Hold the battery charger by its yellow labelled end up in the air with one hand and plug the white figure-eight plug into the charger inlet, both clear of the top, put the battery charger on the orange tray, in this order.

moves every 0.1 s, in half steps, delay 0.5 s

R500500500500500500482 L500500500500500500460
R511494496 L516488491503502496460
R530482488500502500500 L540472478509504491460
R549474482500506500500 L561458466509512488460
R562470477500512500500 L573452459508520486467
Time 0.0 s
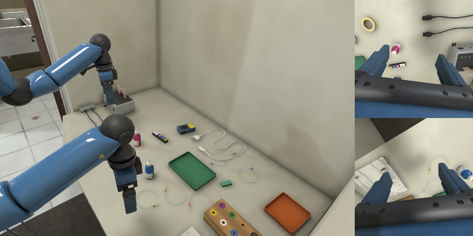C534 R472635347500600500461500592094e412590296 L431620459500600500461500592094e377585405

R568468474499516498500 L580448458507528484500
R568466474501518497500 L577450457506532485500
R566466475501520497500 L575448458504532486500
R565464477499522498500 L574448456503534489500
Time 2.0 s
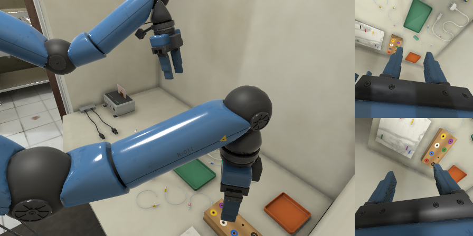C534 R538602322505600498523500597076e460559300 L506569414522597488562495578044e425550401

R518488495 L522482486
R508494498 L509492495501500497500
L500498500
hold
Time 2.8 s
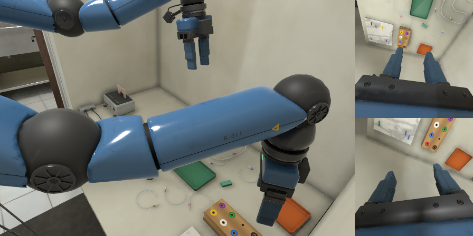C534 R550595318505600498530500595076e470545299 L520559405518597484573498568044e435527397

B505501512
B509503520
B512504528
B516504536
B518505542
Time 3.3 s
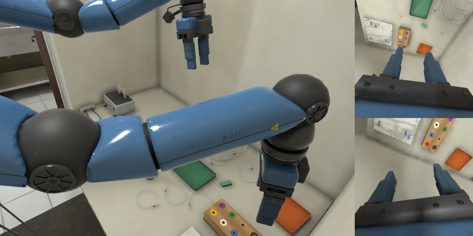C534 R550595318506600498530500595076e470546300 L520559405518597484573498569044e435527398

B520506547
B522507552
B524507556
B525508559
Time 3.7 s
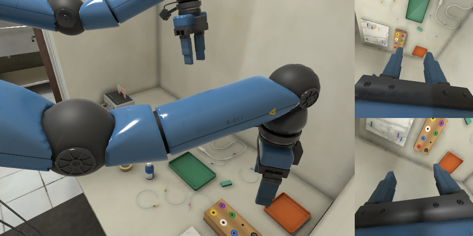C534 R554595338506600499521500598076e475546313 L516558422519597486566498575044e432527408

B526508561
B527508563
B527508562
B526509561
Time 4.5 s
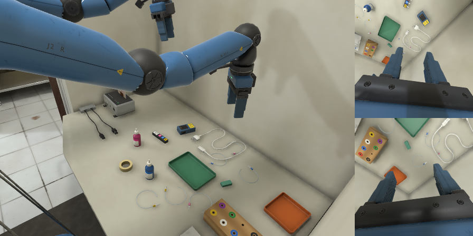C534 R551596423506600500487500599076e486546372 L486559490523597493537498593044e413527447

B516505538
B514504531
B510502524
B507501517
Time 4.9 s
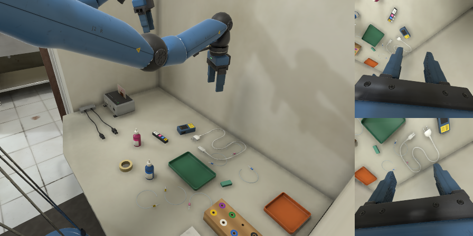C534 R540595459506600501472500596076e483546401 L466559514524597497522498597044e399527462

R500498496 B504501509
hold
hold
hold
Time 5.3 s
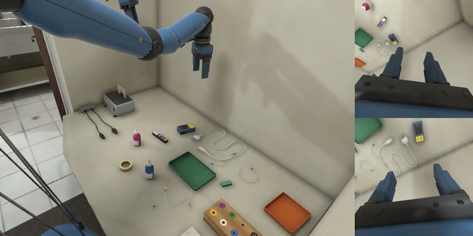C534 R529596483506600502461500592076e479546418 L449559531524597499511498599044e389527470

hold
hold
hold
R500502500 L500502500
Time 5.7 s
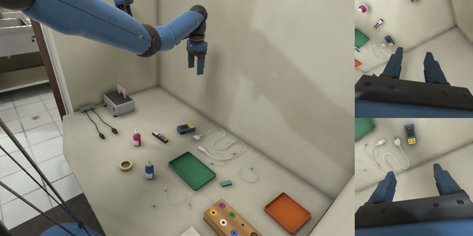C534 R526596488506600502459500591076e478546421 L446559533524597500509498600044e388527472

R499508498e500508500 L499508498e500508500
R499516498e500518500 L499516498e500518500
R499524498e500528500 L499524498e500526500
R500530500e500534500 L500530500e500532500
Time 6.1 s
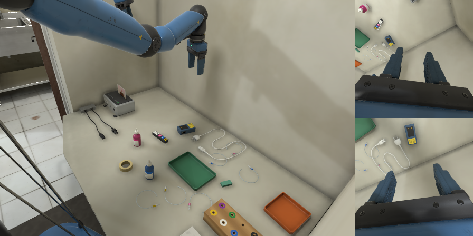C534 R526595488506600503459500591076e478546420 L446559533524597500509498600044e388527472

R500538500e500538500 L500538500e500538500
R500546500e500540500 L500546500e499542498
R500548500e500538500 L500548500e499544498
R500542500e500538500 L500542500e500540500
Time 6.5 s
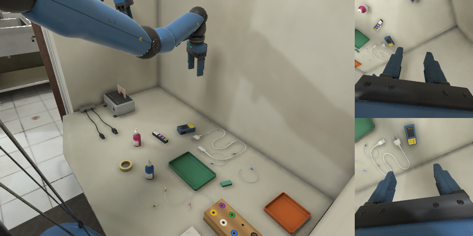C534 R526599488506600503459500591076e478550420 L446562533524597500509498600044e388531472

R500536500e500540500 L499536498e500538500
R500536500e500540500 L499534498e500538500
R499538498e500540500 L500538500e500540500
R500538500e500540500 L500540500e500540500
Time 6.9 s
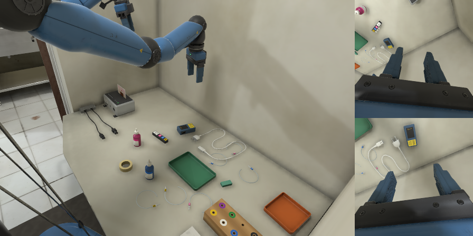C534 R526608488506600502459500591076e478558420 L446571533524597500509498600044e387540471

R500542500e500542500 L500542500e500542500
R500542500e500542500 L500542500e500542500
R499540498e500542500 L500538500e500540500
R499540498e500540500 L499540498e500542500
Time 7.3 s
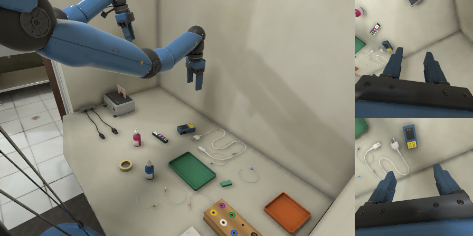C534 R526618488506600503459500591076e478567420 L446581533524597500509498600044e387549471

R500538500e500538500 L499538498e500540500
R500536500e500540500 L499538498e500540500
R500538500e500542500 L500538500e500540500
R499544498e500544500 L500542500e500542500
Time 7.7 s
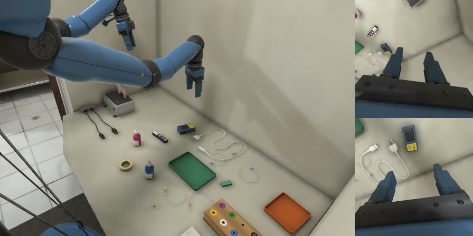C534 R526627488506600503459500591076e478576420 L446590533524597500509498600044e387558471

R500540500e500542500 L500540500e500540500
R500538500e500542500 L499540498e500542500
R500540500e500542500 L499540498e500542500
R499544498e500542500 L499544498e500544500
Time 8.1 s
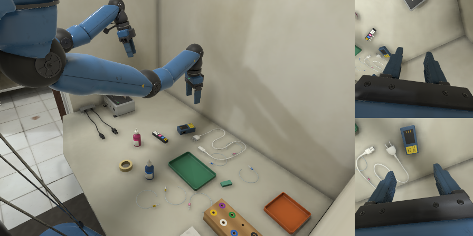C534 R526636488506600503459500591076e478585420 L446599533524597500509498600044e387567471

R499538498e500540500 L500538500e500540500
R500538500e500540500 L500538500e500538500
R500540500e500540500 L500538500e500540500
R500540500e500542500 L499540498e500540500
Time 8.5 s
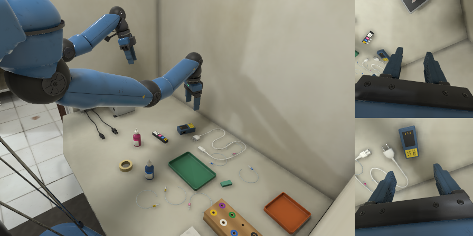C534 R526646488506600503459500591076e478595420 L446609533524597500509498600044e387577471

R500540500e500542500 L500540500e500542500
R499542498e500544500 L500542500e500542500
R499538498e500542500 L500540500e500540500
R500532500e500538500 L499532498e500538500
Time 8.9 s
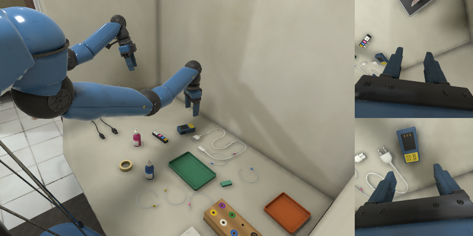C534 R526655488506600503459500591076e478604420 L446618533524597500509498600044e387586471

R500524500e501534502 L499522498e501530502
R499514498e500522500 L500514500e501520502
R499506498 L499508498
L499502498
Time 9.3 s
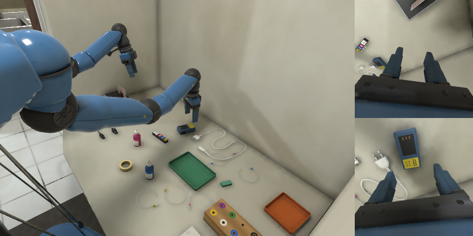C534 R526664488506600503459500591076e478613420 L446627533524597500509498600044e387595471

hold
hold
hold
R505520497
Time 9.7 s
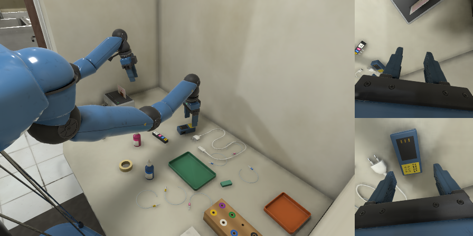C534 R526667488506600503459500591076e478618420 L446631533524597500509498600044e388599472

R510538494
R509542495
R503536498
R500528500
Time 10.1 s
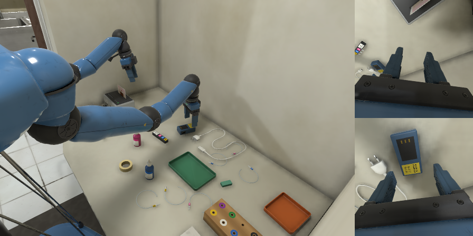C534 R526668488506600503459500591076e478618420 L446631533524597500509498600044e388599472

R498520501
R498510501
hold
hold
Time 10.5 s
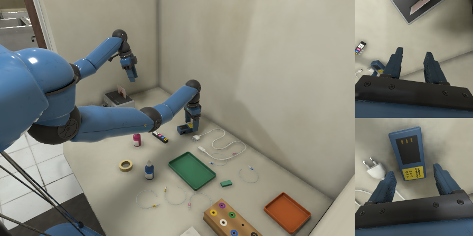C534 R528677487505600502459500591076e479619420 L446631533524597500509498600044e388599472

hold
R500500500500500500460
R500500500500500500460
R500498500500500500460
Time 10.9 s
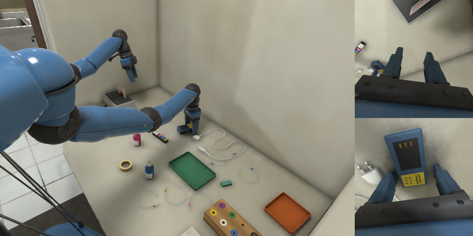C534 R528679487506600503459500591076e479619420 L446631533524597500509498600044e388599472

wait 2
R499500498500500500460
R500500500500500500460
R500500500500500500490
R498488501500500500490
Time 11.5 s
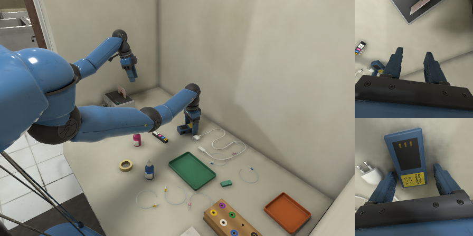C534 R528679487506600503459500591066e479618420 L446631533524597500509498600044e388599472

R497468502500500500490
R488446507504494500500
R477434515513486502500
R465436524518480504500
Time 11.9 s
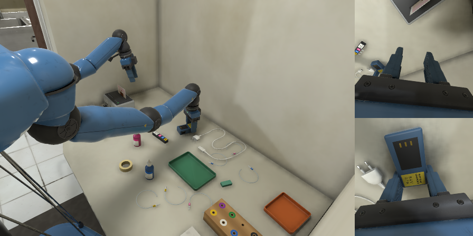C534 R528679487506600503459500591047e479618420 L446631533524597500509498600044e388599472

R458444531520476503500
R453454535522474502500
R448462538523474503500
R446468539523476503500
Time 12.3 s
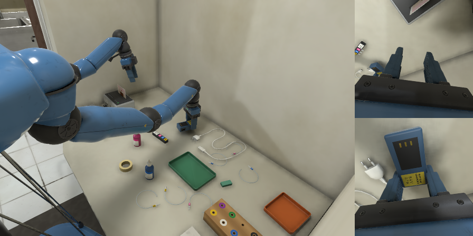C534 R526671489505600506456497590047e478621419 L446631533524597500509498600044e388599472

R448472538523476503500
R451478535523474503500
R456482532523474503500
R464488525518478504500
